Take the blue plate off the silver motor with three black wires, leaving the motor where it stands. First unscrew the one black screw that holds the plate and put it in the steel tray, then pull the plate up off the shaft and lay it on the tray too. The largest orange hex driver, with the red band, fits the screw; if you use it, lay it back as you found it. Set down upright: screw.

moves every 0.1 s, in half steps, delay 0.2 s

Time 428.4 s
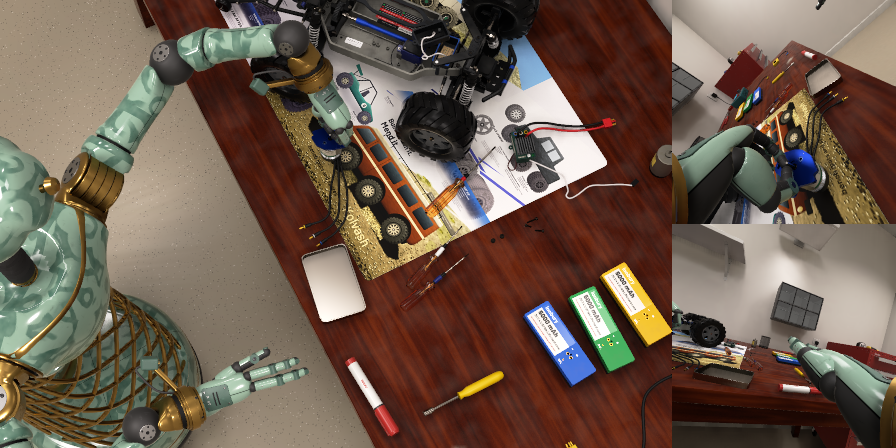C569 R461905347543569558587452492024t546587563i522620581m504629586e389900280 L491906444501600499431502572000t515468590i516455591m506463558e426883466

Lt500504500i499495500
Lt500505500
Lm500500501
hold
hold
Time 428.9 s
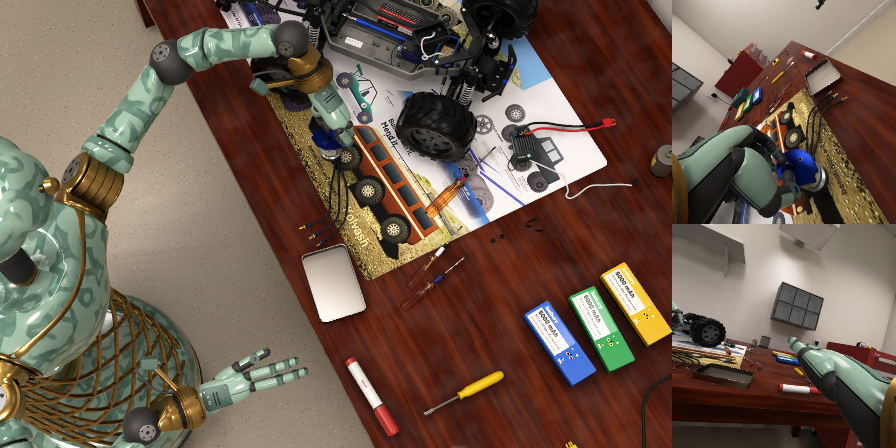C569 R461905347543569558587452492024t546587563i522620581m504629586e389900280 L491906444501600499431502572005t514473590i515448591m505463562e426883466

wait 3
L499498502502500501500
L501496504501500502500
L501496502501500502500t500498500i500501500m500500499
L501496502t500500501i500499500m500500501
L499498502t500498500i500501500m500500499
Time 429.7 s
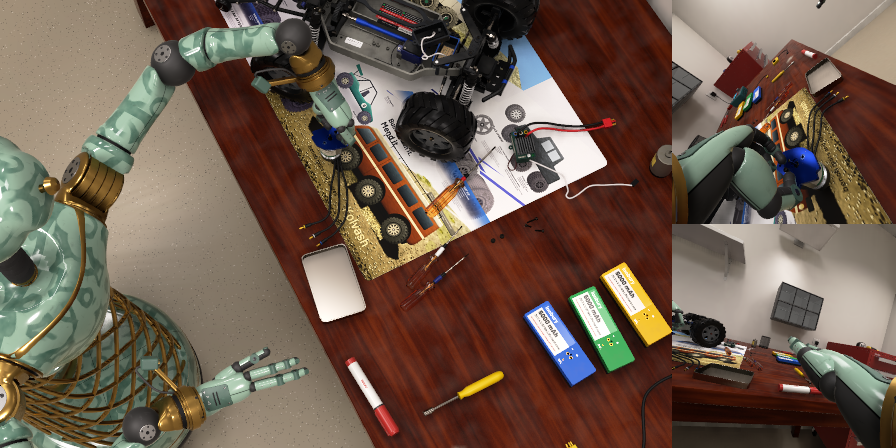C569 R461905347543569558587452492024t546587563i522620581m504629586e389900280 L492906445500600499431500572007t514474590i515447591m505463562e427882465

Lm500500498
hold
Lt500499499i500501500m500500497
Lt500501500i500500501m500500502
Lm500500502
hold
Lm500500501
Lt500496500i500505499
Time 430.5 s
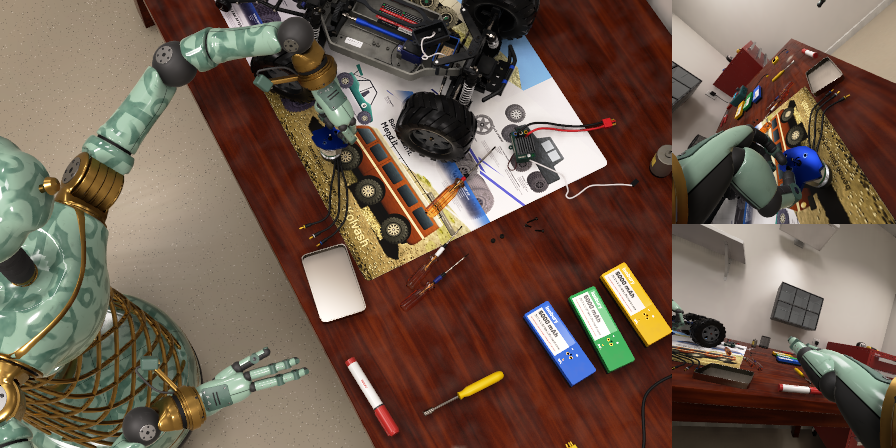C569 R461905347543569558587452492024t546587563i522620581m504629586e389900280 L492906445500600500431500572005t514473590i515448592m505464561e427881464

Lt500495500
L496500499i501505500
Lt500497500i500505500
Lt500498500i500500501
Lt500497500i500499500
Lt500497500
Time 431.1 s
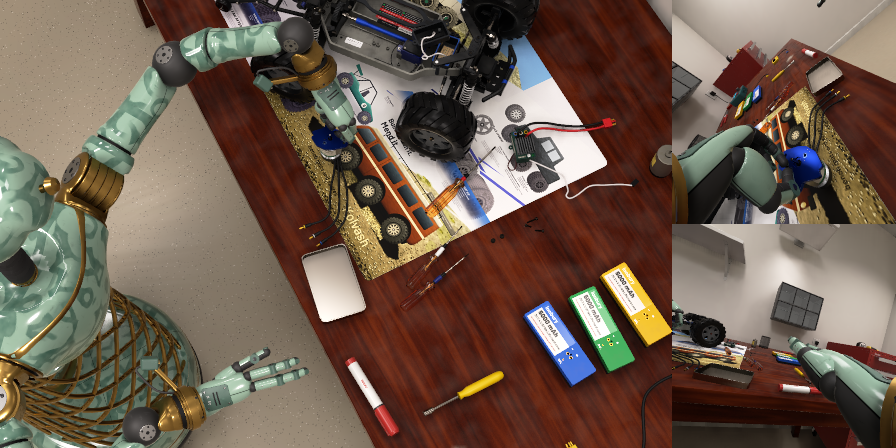C569 R461905347543569558587452492024t546587563i522620581m504629586e389900280 L492906445500600500431500572000t514469590i515453592m505464562e427881464

Lt500496500
Lt500500499i500503499
Lm500500498
Li501504499
Lt501500500m500500497
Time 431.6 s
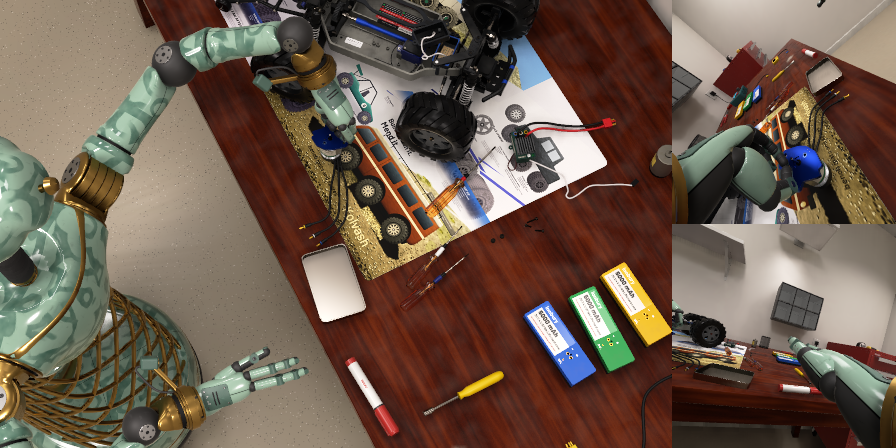C569 R461905347543569558587452492024t546587563i522620581m504629586e389900280 L492906445500600500431500572000t514466591i515452592m505464562e427881464

hold
Li500502499
Lt500498499m500500499
hold
hold
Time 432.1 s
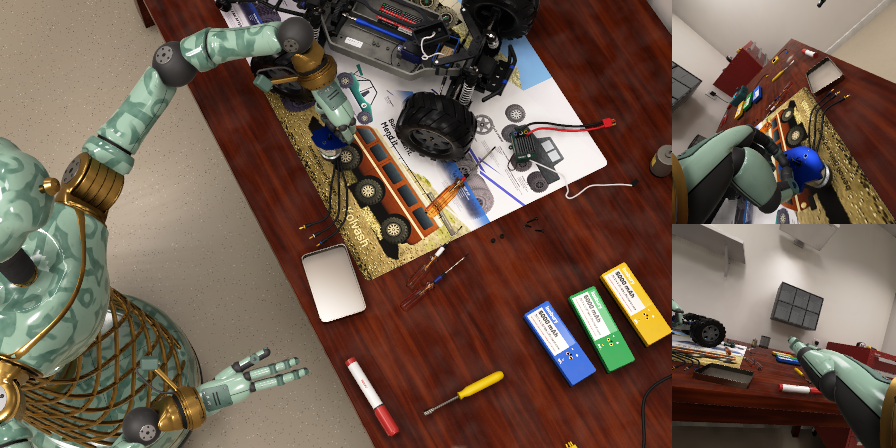C569 R461905347543569558587452492024t546587563i522620581m504629586e389900280 L492906445500600500431500572000t515467590i516454592m505464559e427881464

Lt500499500i500501500
Lt501500500i500501500
Lt500502500i500499500
Lt500504500i500497500
Lt500505500i500495500
hold
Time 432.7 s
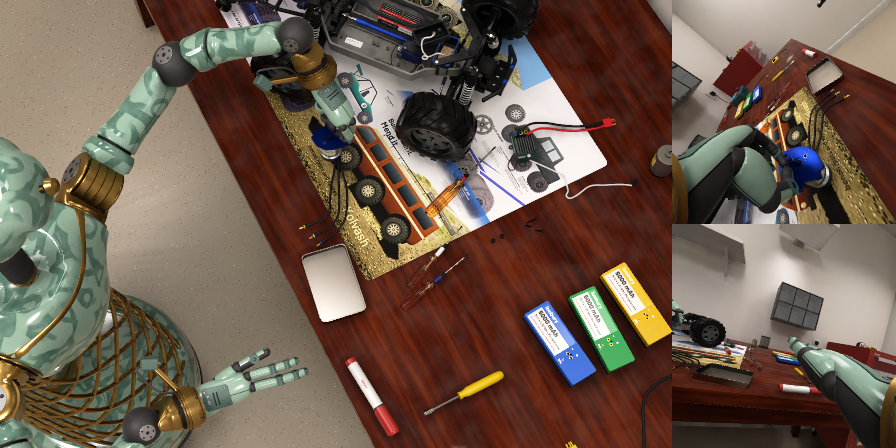C569 R461905347543569558587452492024t546587563i522620581m504629586e389900280 L492906445500600500431500572000t515468590i515453592m505464558e427881464

Lt500502500m500500501
Lm500500502
Li499499500m500500503
L497500497t500501501m500500503
hold
